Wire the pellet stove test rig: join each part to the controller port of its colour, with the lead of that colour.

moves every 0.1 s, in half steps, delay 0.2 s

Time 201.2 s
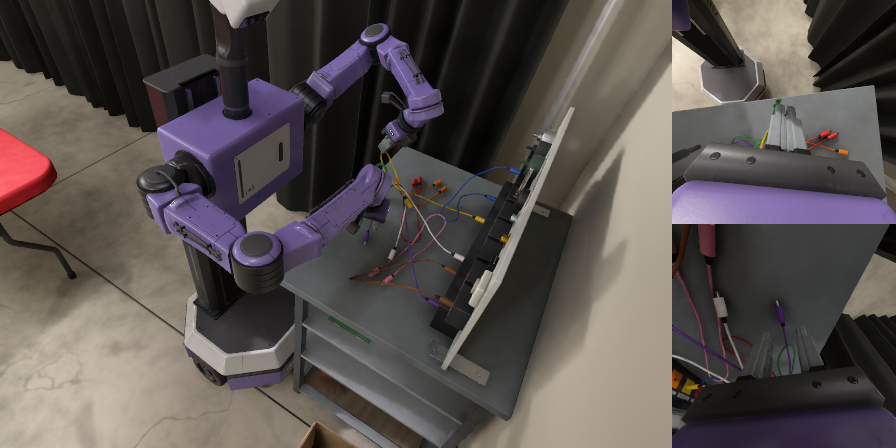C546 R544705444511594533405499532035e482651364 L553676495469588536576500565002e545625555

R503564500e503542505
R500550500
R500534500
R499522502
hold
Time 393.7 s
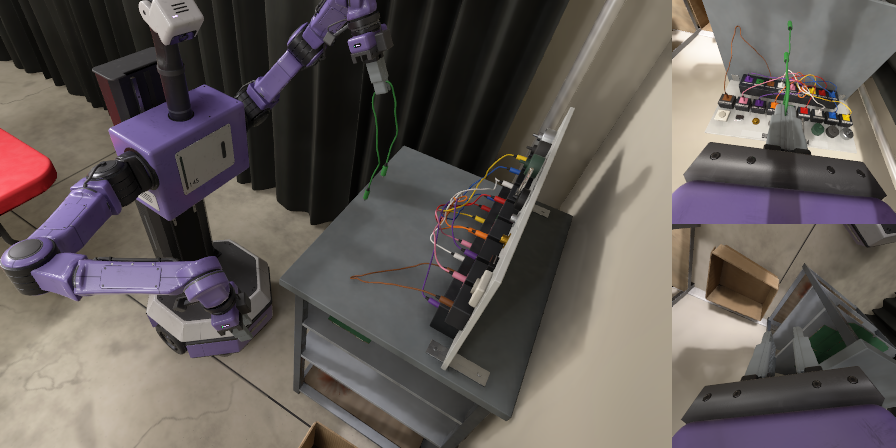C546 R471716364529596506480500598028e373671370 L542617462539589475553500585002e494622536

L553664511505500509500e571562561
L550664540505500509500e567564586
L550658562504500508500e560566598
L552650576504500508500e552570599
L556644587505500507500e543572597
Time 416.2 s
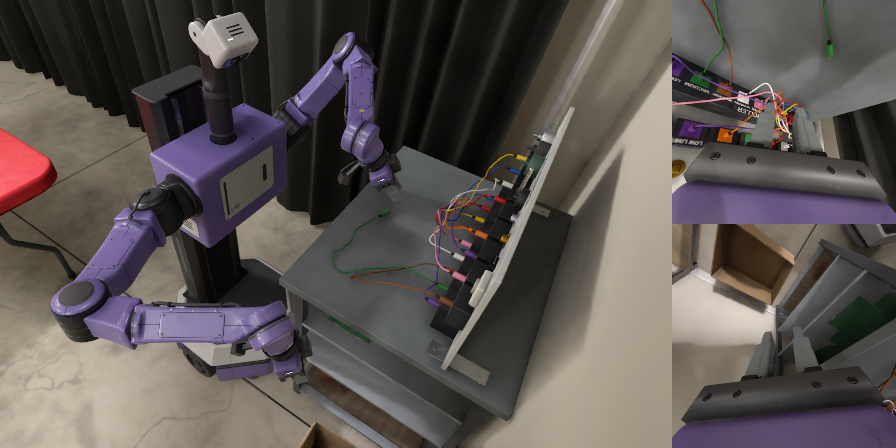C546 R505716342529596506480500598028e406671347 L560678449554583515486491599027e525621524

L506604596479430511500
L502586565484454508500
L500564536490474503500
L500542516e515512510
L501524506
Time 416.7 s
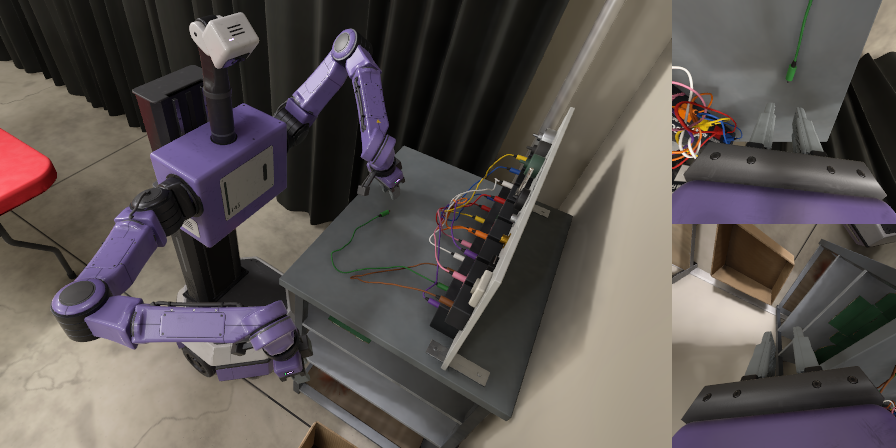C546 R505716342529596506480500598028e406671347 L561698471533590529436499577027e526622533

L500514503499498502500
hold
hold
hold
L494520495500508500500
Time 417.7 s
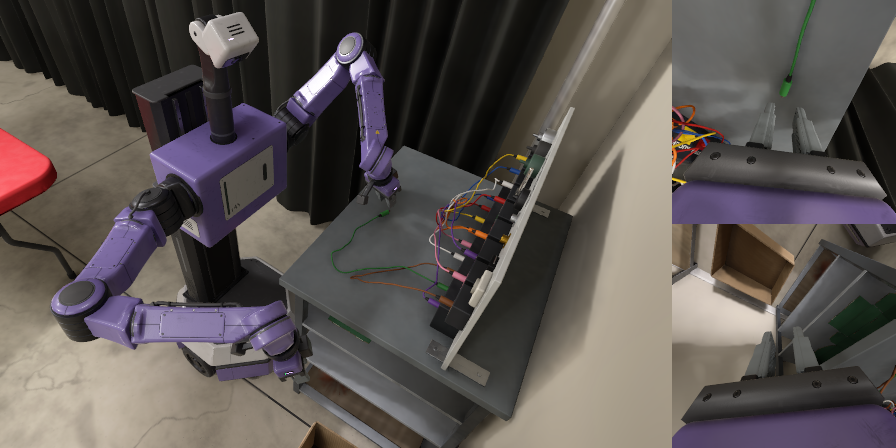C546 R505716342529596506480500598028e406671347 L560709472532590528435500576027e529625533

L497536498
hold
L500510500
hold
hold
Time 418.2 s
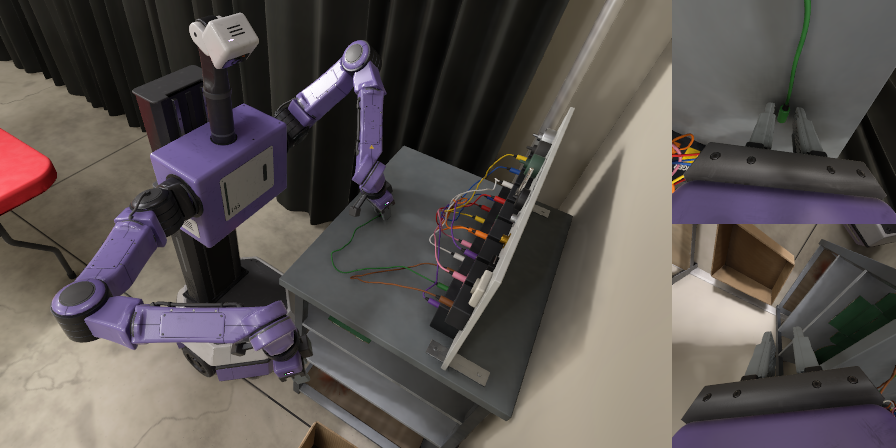C546 R505716342529596506480500598028e406671347 L559719471534590526441500581027e533628530

L500500500498502499473
hold
hold
L500500500500500500500
hold
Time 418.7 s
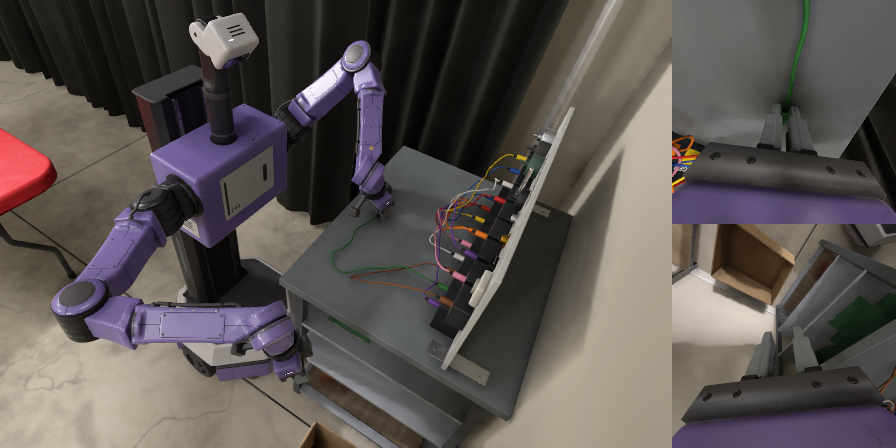C546 R505716342529596506480500598028e406671347 L559719471535590525441500581012e533628530

L500500500
hold
hold
L500474500
L504446498499504502500e487490523
L515406491499512502500e479488540
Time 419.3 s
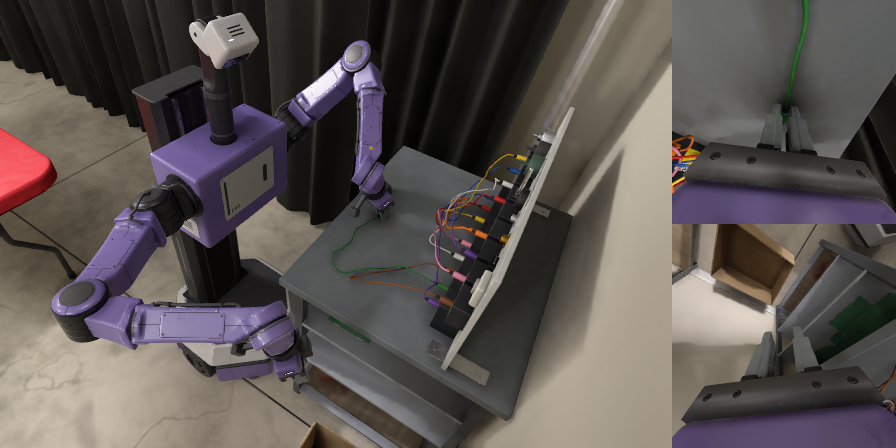C546 R505716342529596506480500598028e406671347 L559719471535590525441500581012e533628530

L525380484498526503500e480494548
L549366470496548502500e491508554
L567364456495572503500e508526555
L584366449498598503500e526546554
L593368446499616502500e535556546
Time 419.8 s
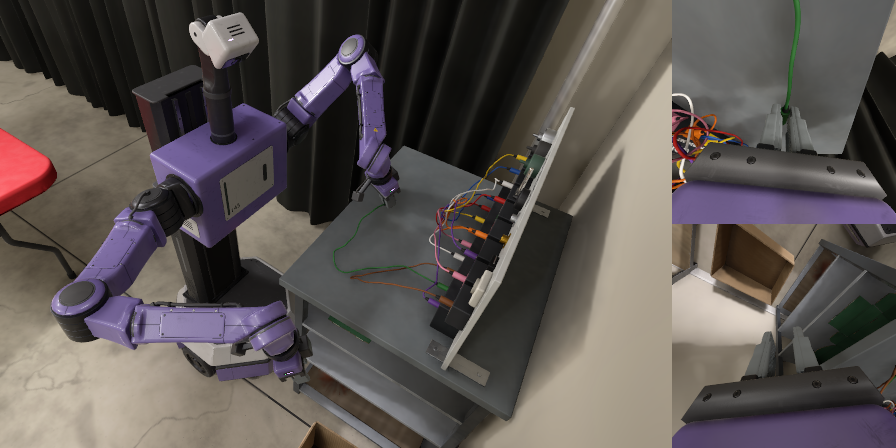C546 R505716342529596506480500598028e406671347 L562703469536591520450501587012e530627537

L600372447500622497500e541558529
L605380445501618493500e539548505
L616406436501598493500e542538469
L628438428501576493500e544528438
L632482423501550493500e545526413
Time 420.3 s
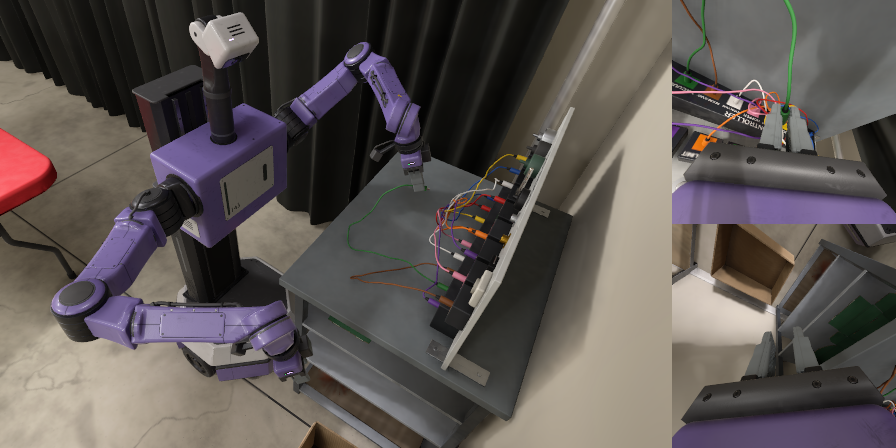C546 R505716342529596506480500598028e406671347 L579678458539592492518502598012e536636544

L626516424499530494500e540528407
L604540436
L580548451500508497500
L552542467
L532534479
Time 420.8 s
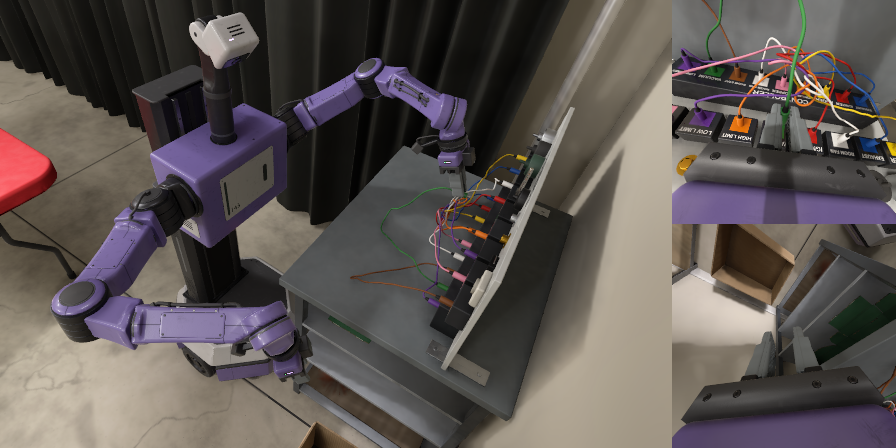C546 R505716342529596506480500598028e406671347 L603674444536591478551500586012e544642527

L517522488
L508514493498500499500
hold
hold
hold
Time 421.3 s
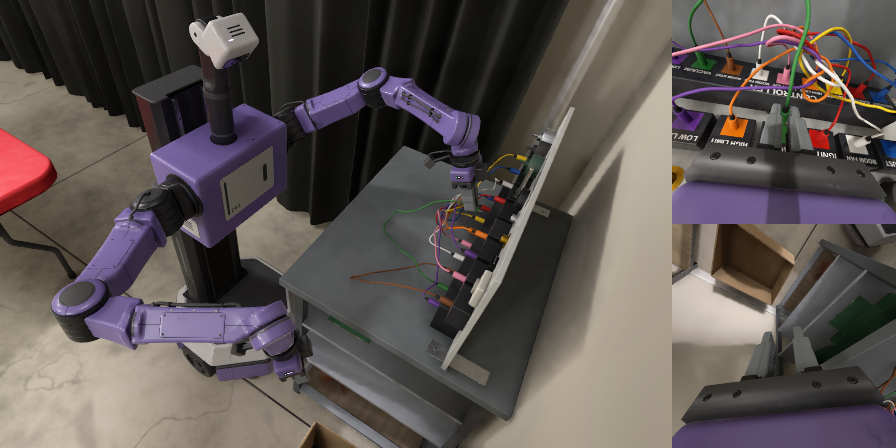C546 R505716342529596506480500598028e406671347 L609679441536590478553500585012e546644524

hold
L520502488
L537502478
L548502472
L546502470
L541500474
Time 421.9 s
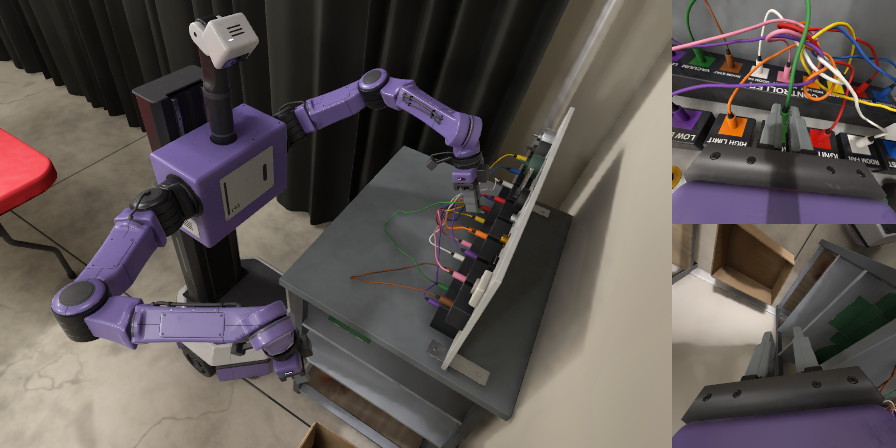C546 R505716342529596506480500598028e406671347 L611680440536590478552500585012e546644521

L535500479
L529502482498500496500
L526502483
L526502483
L527502485
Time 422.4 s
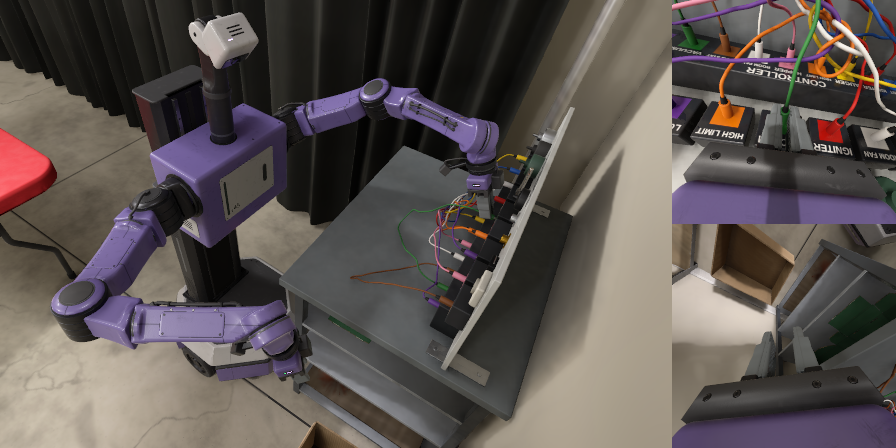C546 R505715342529596506480500598028e406671347 L618680435536591478552500585012e547647511

hold
hold
L520504488
hold
L520504488495498493500
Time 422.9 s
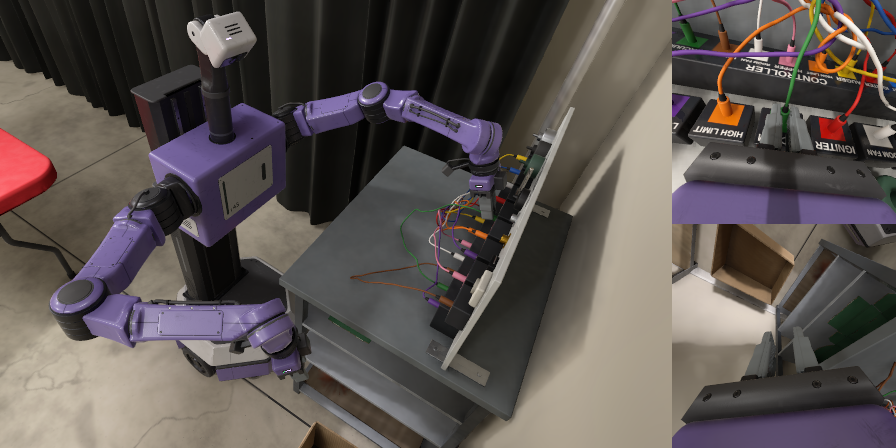C546 R504715342529595506480500598028e406671347 L619680435536591478553500585012e546648508

hold
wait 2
L508502493497498498500e504502514
L498502499
L496502502498498499500
hold
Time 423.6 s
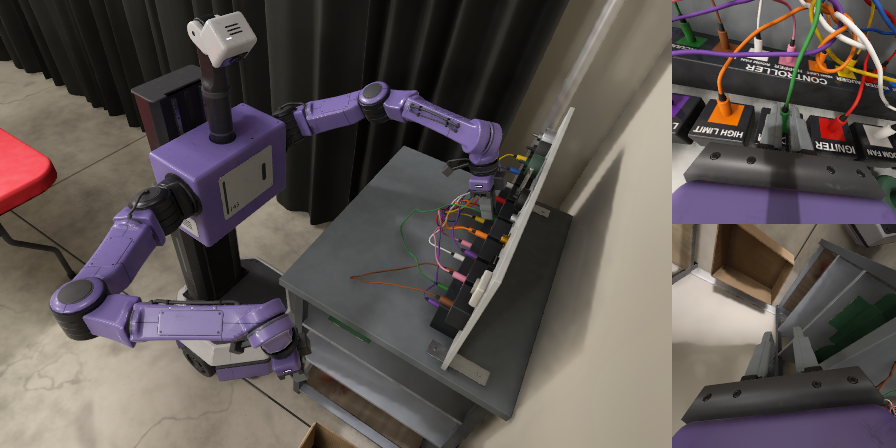C546 R504715342529595506480500598028e406671347 L619680435536591478553499585012e547648508

hold
hold
R500500500 L497500500
R502500501
L497500500500500500515
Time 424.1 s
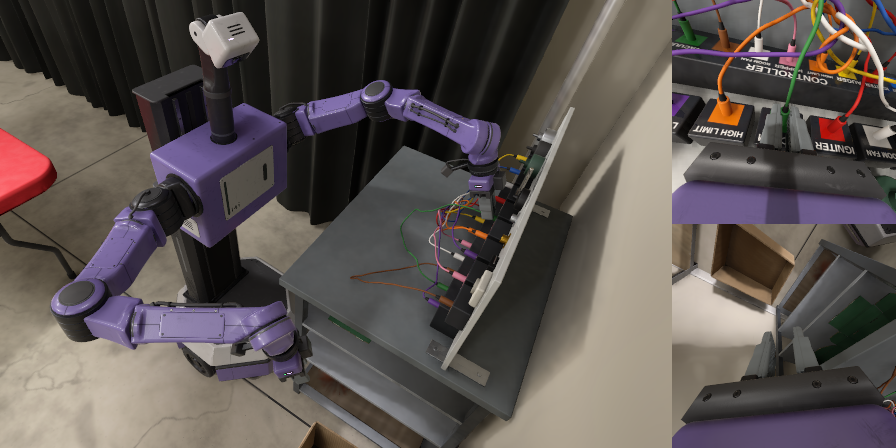C546 R505716342529596506480500598028e406671347 L619680435537590478552500585012e547647511

hold
hold
R498498499
L496498502
L481484511
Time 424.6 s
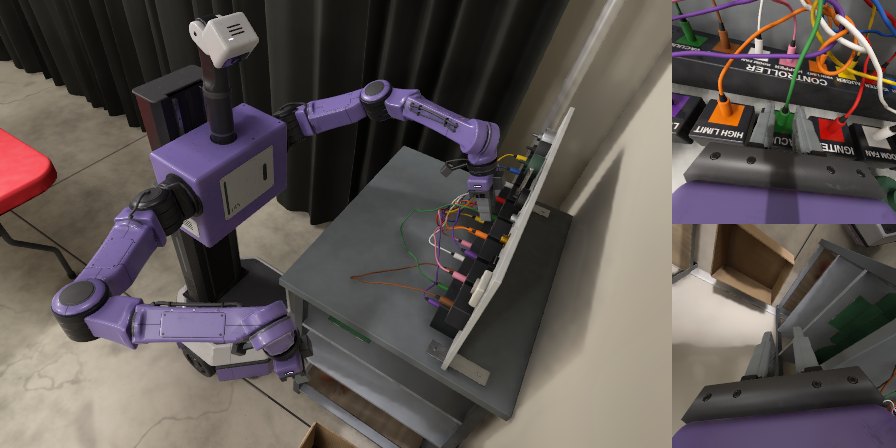C546 R505716342529596506480500598028e406671347 L618680435537590478552500585027e547647512

L459468523500500503500
L426452546502500504500
L396448564505500507500e477464597
L371460579505500509500e474468614
L357478588509500512500e469478620
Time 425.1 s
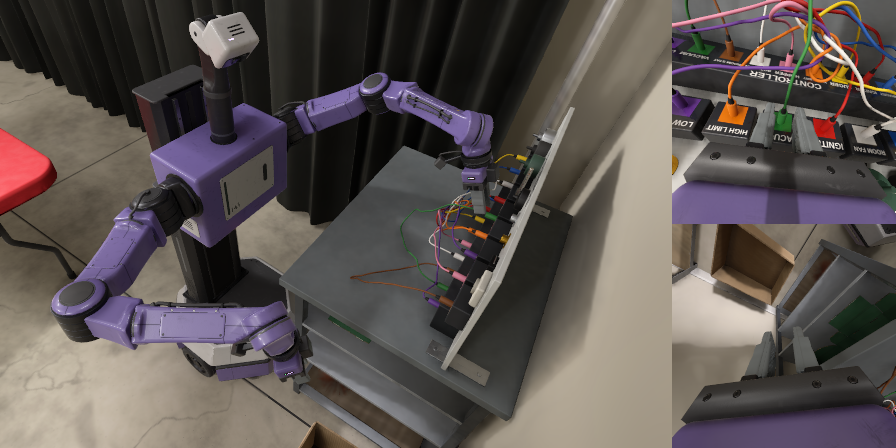C546 R505716342529596506480500598028e406671347 L612675439536591478552500585027e546644517

L351496592509500515500e467486619
L353508590510500516500e466496611
L371512579509500515500
L394512564
L426508546505500509500
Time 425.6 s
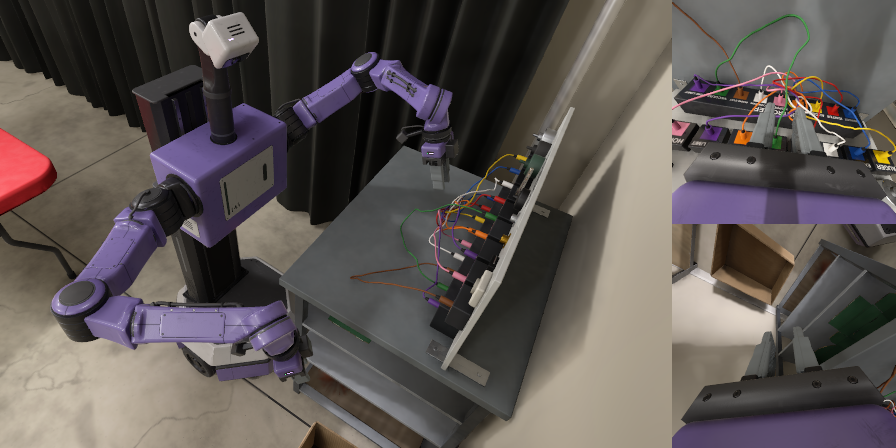C546 R505716342529596506480500598028e406671347 L586672455530594482552500585027e541640539

L450506532
L470502519
hold
L491500505
hold
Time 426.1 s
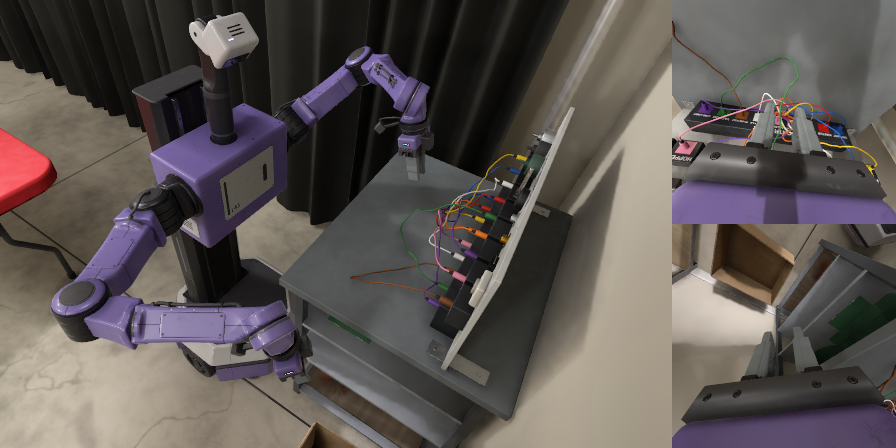C546 R505716342529596506480500598028e406671347 L573673462526595484552500585027e537640549

hold
L500500500
hold
hold
hold
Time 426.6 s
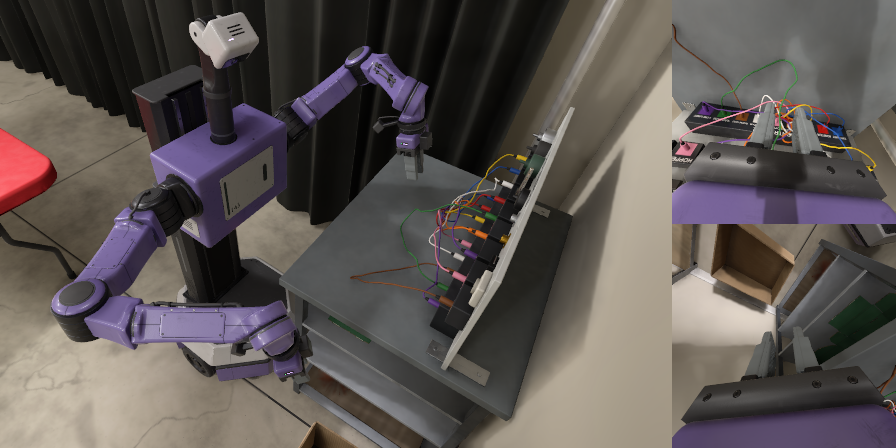C546 R505716342529596506480500598028e406671347 L573673463525596485552500585027e536640550

hold
hold
hold
hold
hold
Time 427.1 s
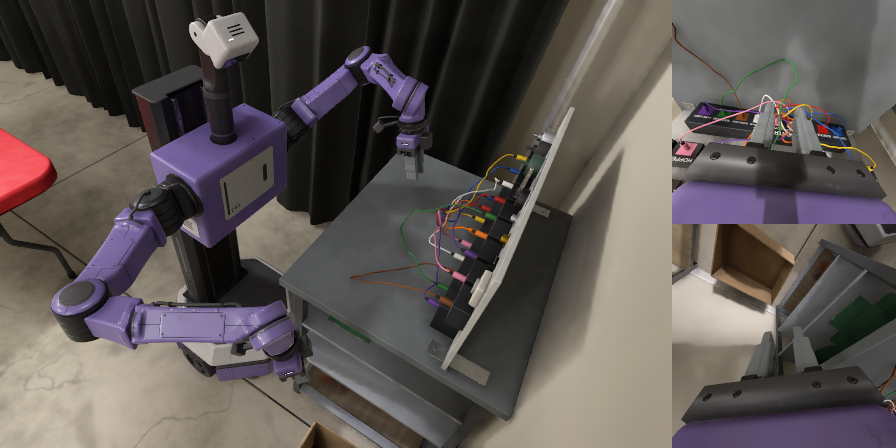C546 R505716342529596506480500598028e406671347 L573673463525596485552500585027e536640550

done
